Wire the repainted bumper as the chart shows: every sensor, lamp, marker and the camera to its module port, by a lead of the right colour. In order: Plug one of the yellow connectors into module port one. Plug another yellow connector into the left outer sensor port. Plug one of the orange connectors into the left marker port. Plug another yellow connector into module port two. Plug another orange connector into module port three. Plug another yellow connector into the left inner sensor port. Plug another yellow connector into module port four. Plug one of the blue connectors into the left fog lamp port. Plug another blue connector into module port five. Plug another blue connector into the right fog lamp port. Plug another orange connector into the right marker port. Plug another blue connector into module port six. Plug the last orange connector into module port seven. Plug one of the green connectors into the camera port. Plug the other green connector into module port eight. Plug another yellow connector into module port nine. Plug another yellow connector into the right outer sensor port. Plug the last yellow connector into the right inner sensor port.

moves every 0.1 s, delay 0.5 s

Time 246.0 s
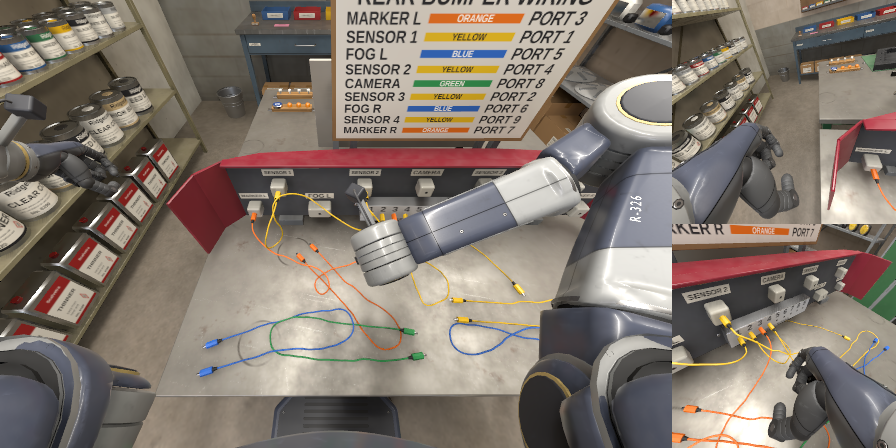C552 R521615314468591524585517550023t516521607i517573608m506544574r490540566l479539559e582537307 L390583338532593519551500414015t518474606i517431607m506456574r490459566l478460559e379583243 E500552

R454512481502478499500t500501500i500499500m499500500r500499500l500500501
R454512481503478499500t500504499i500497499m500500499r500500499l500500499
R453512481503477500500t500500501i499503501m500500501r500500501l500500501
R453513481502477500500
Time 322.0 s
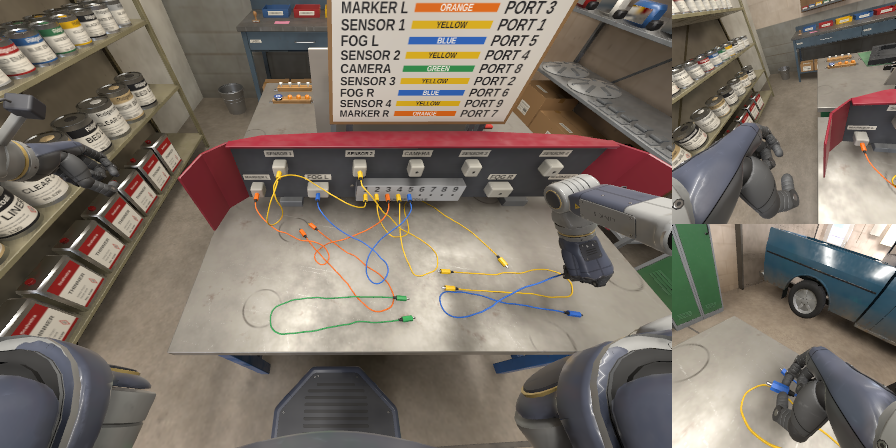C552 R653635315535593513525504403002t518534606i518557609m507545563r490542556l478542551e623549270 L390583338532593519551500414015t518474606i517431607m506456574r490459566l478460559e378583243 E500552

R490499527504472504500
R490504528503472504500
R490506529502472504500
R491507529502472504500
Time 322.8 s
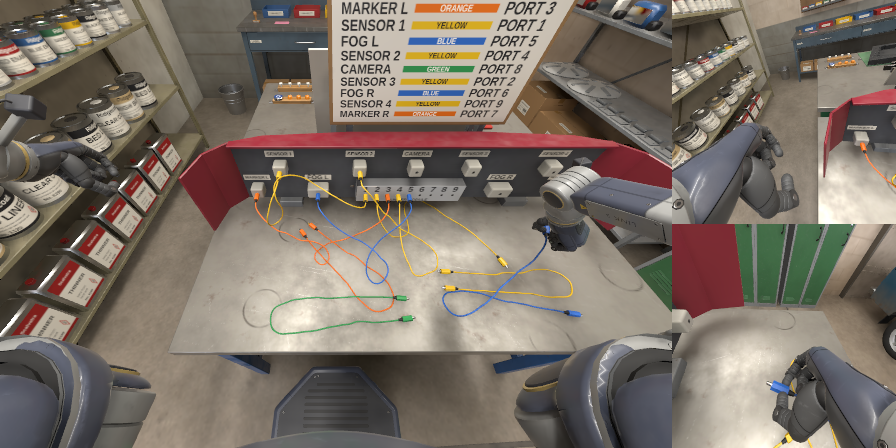C552 R642631342501592540588518456002t518534606i518557609m507545563r490542556l478542551e624542265 L390583338532593519551500414015t518474606i517431607m506456574r490459566l478460559e378583243 E500552

R498511523501494501500
R499510518
R500507512500500500500
R500503507
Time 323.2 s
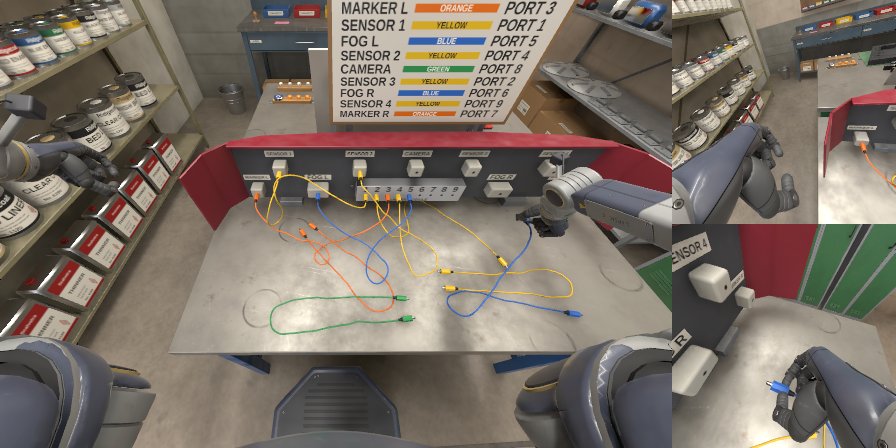C552 R638634355480590539597524492002t518534606i518557609m507545563r490542556l478542551e624547265 L390583338532593519551500414015t518474606i517431607m506456574r490459566l478460559e378583243 E500552

R500501503
hold
hold
hold
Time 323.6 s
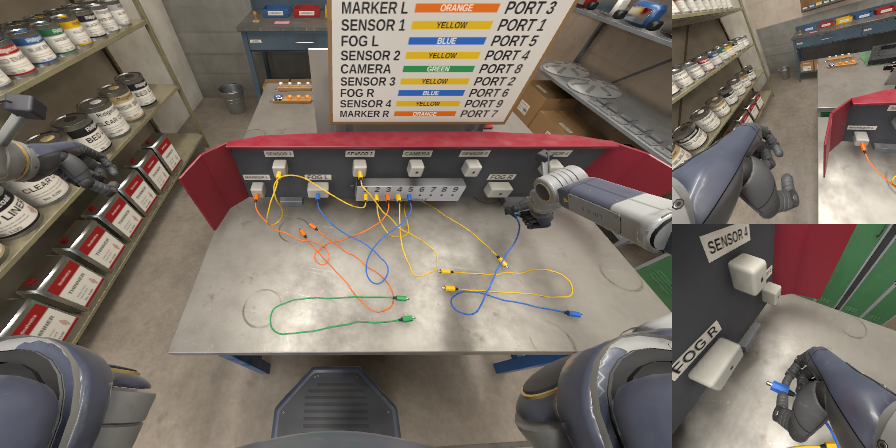C552 R637639364476589538597526501002t518534606i518557609m507545563r490542556l478542551e622554272 L390583338532593519551500414015t518474606i517431607m506456574r490459566l478460559e378583243 E500552

R500499507
R500499515499500500500
R499499520498500500500
R499499520498500500500
R499499517
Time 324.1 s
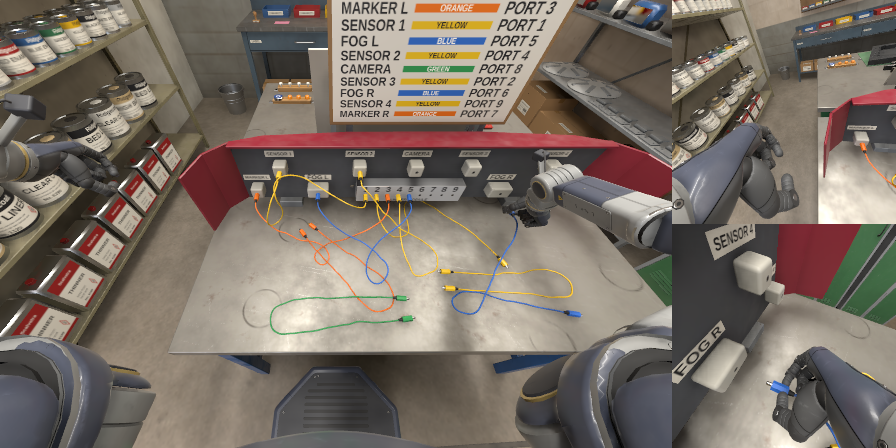C552 R637640366476590537597526500002t518534606i518557609m507545563r490542556l478542551e621556274 L390583338532593519551500414015t518474606i517431607m506456574r490459566l478460559e378583243 E500552

R500499513
R500499509
R500499506
R500499506
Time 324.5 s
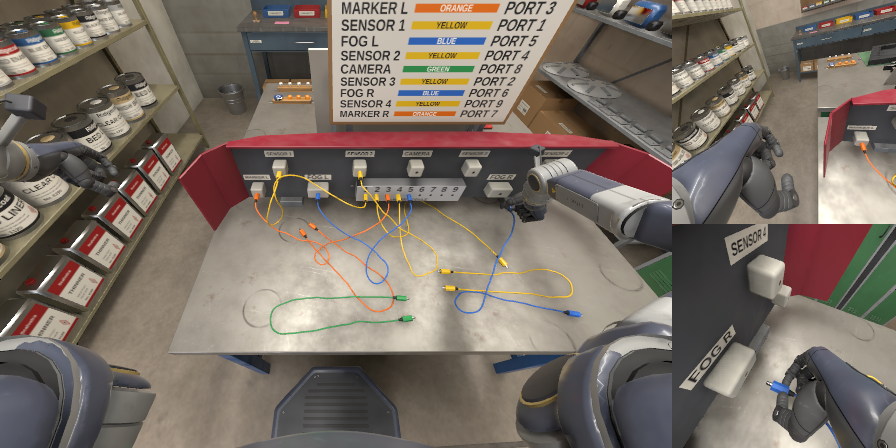C552 R637640371476590536597526500002t518534606i518557609m507545563r490542556l478542551e618558280 L390583338532593519551500414015t518474606i517431607m506456574r490459566l478460559e378583243 E500552

R498499507
R497499508
R497499510
R497499511
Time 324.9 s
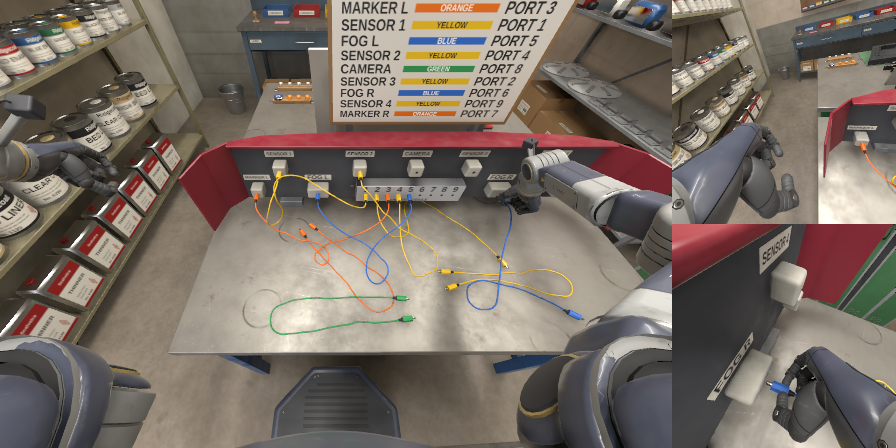C552 R637640378476590535597526500002t518534606i518557609m507545563r490542556l478542551e614561285 L390583338532593519551500414015t518474606i517431607m506456574r490459566l478460559e378583242 E500552

R496499511
R496499510
R497500508
R497499508
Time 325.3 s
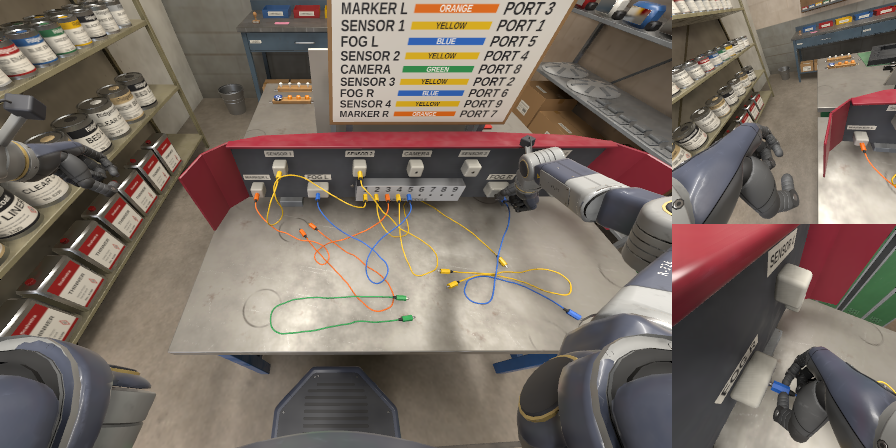C552 R637640380476591535597526499002t517535606i518558609m507545563r490542556l478542551e612562289 L390583338532593519551500414015t518474606i517431607m506456574r490459566l478460559e378583243 E500552

R497498508
R498498504
R499499500
R499500498
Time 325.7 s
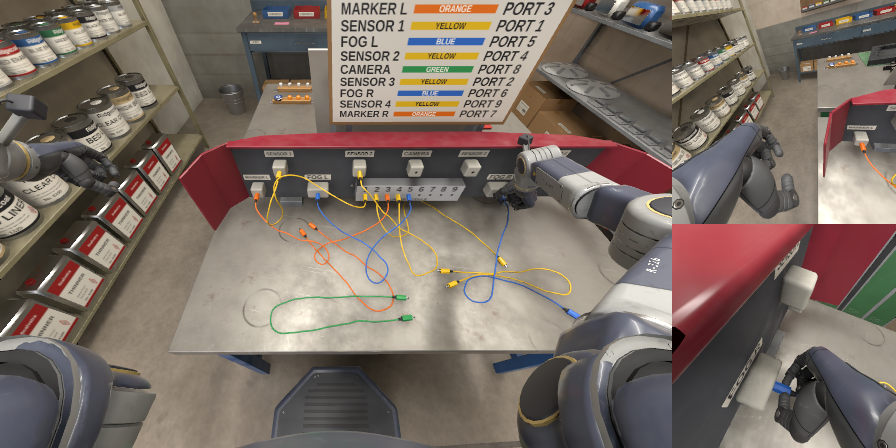C552 R637640382476591535597526499002t515535606i518558609m507545563r490542556l478542551e610563291 L390583338532593519551500414015t518474606i517431607m506456574r490459566l478460559e378583244 E500552

R499500498
R499499500500500500500
R499499502
R499499503
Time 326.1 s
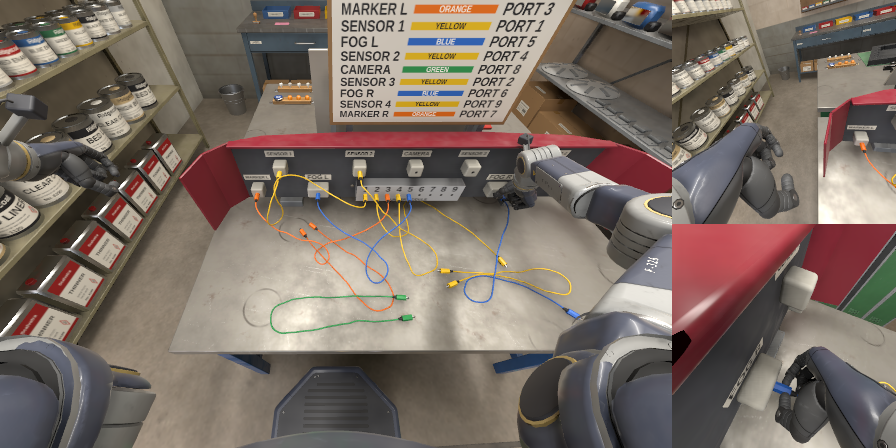C552 R637640382476591535597526499002t515535606i518558609m507545563r490542556l478542551e611563291 L390583338532593519551500414015t518474606i517431607m506456574r490459566l478460559e378583244 E500552

hold
hold
R499499501t503515492i503484490r500501500
R499499500t501505497i501494497
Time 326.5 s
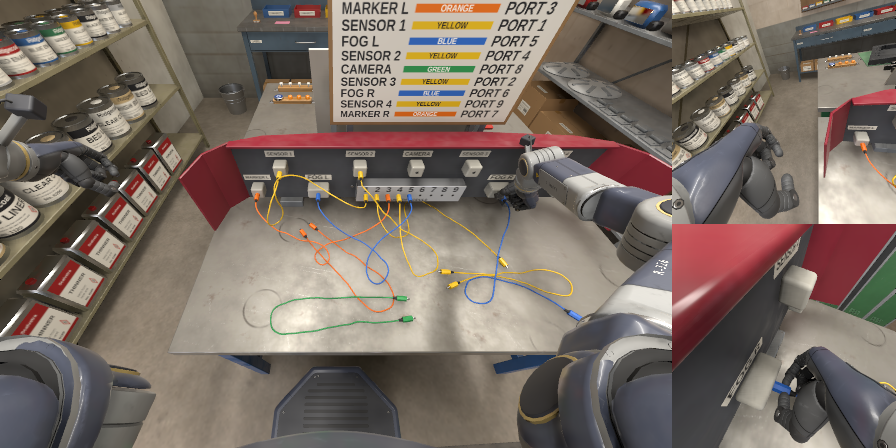C552 R637640381476591535597526499002t516535606i518558609m507545563r490542556l478542551e612562289 L390583338532593519551500414015t518474606i517431607m506456574r490459566l478460559e378583243 E500552

Rt500499500i500501500r500499500
Rt500498500i499502500r500499500
Rt500496501i500503500
R500500499t500495500i500503500
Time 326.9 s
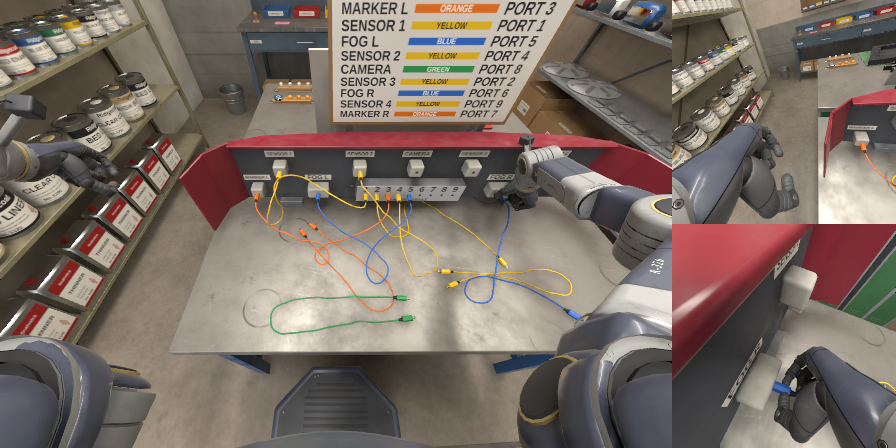C552 R637640382476591535597526499002t516535606i518558609m507545563r490542556l478542551e611563290 L390583338532593519551500414015t518474606i517431607m506456574r490459566l478460559e379583243 E500552

Rt500491501i499510499m500499505r500500503l500498503
Rt501495500i499508499m500498507r500499503l500499503
Rt501498500i499504499m500498507r500499507l501498506
R500498498m500500506l500500503
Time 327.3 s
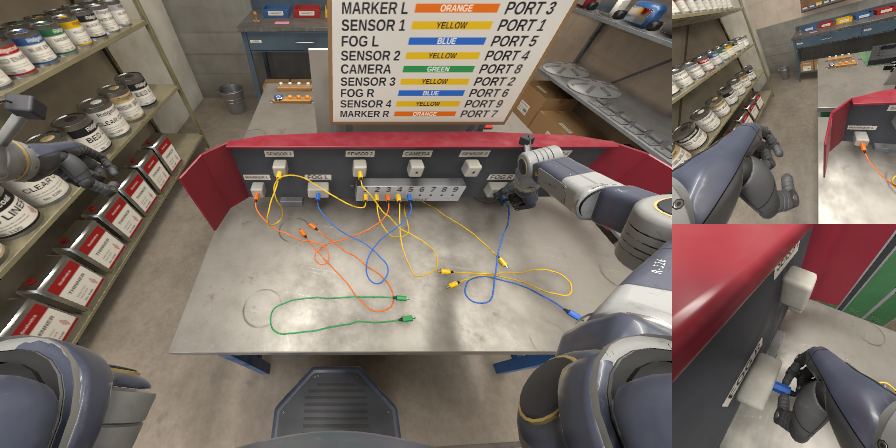C552 R637640381476591535597526499005t516533606i518560609m507545563r490542556l478542551e611562289 L390583338532593519551500414015t518474606i517431607m506456574r490459566l478460559e378583243 E500552

R501495498m500500504l500500503
R502491496m500501503r500500502l500500502
R503485490r500500502
R502480484r500500502
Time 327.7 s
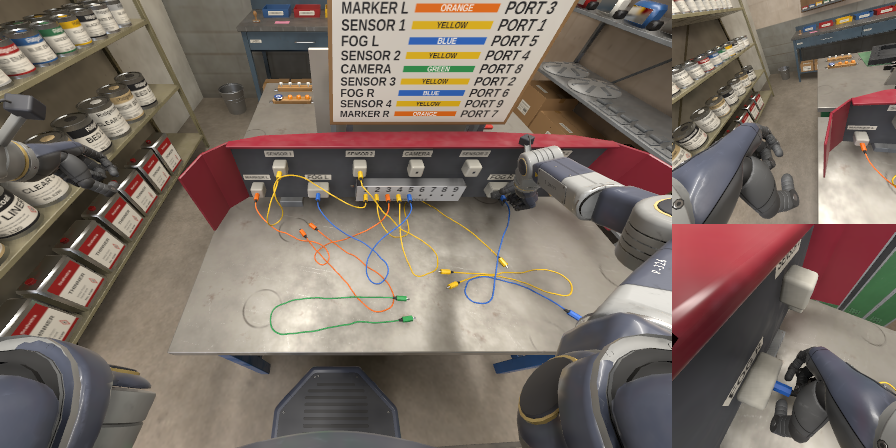C552 R637640381476590535597526499016t516525607i517569608m507543568r490541559l478541554e611562289 L390583338532593519551500414015t518474606i517431607m506456574r490459566l478460559e378583243 E500552

R499478477500499500500l501500501
R490480474500498499500
R475486476500497499500l500499501
R461492482500496499500l500499501
